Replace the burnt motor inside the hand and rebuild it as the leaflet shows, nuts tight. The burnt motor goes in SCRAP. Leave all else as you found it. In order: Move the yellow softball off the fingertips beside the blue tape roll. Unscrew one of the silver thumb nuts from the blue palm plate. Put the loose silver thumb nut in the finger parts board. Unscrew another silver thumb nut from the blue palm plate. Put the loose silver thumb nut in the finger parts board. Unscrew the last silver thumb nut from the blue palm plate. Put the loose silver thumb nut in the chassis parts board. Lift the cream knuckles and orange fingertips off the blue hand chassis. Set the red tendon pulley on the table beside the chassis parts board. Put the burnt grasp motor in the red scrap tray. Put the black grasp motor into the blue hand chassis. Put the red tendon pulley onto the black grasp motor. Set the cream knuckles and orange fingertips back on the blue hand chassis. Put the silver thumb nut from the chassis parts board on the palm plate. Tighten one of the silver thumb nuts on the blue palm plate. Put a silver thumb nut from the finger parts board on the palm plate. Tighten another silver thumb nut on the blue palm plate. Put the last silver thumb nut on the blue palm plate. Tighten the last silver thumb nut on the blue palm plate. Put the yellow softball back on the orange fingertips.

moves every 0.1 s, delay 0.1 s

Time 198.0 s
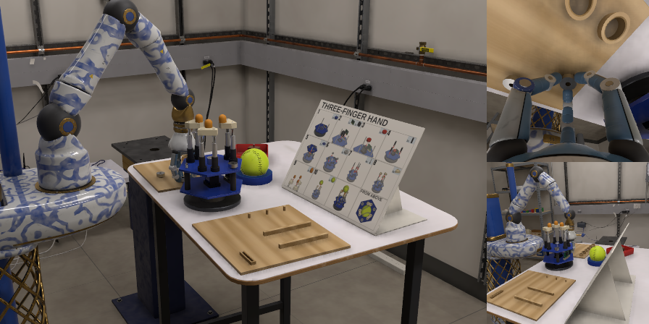C518 R449658689497600495543497410023t500481646i517510646m483509646e414531659

R504474502500499500500t500507497
R514468506500493500500
R525466510500487500500t500508497i490494495m511494495
R531466509500485500500
R533466505500484500500
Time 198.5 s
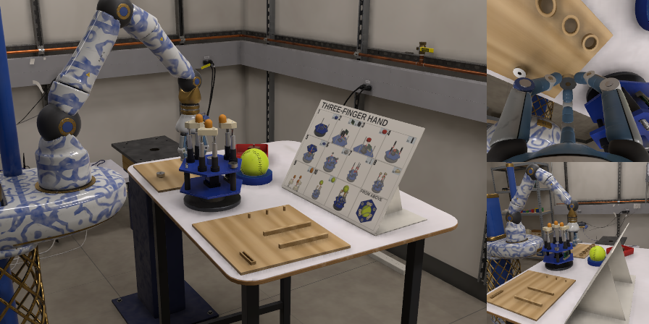C518 R459641692498600495557497418022t500481646i517510646m483509646e412527654

R532466497500484500500
R529467488500484500500
R526468480500484500500
R523470474500485500500
R516479471500489500500
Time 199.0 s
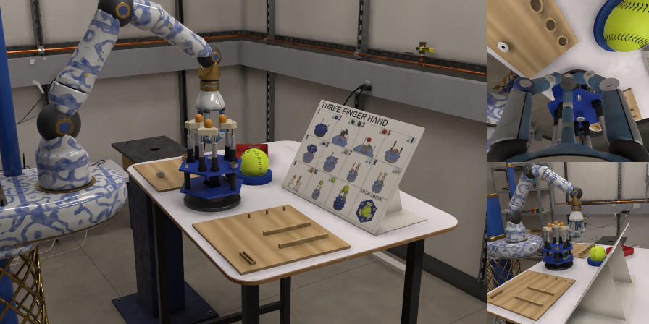C518 R474623684500600495579498439022t500481646i517510646m483509646e413525647

R508489470499494500500
R502497470
R499501472
R499501482
hold
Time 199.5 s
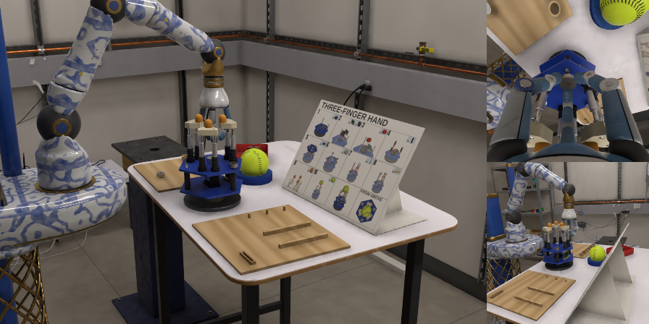C518 R476620670500600495582497444022t500481646i517510646m483509646e410522640

hold
hold
R499509501501500501500
R499518501501500502500
R500516501
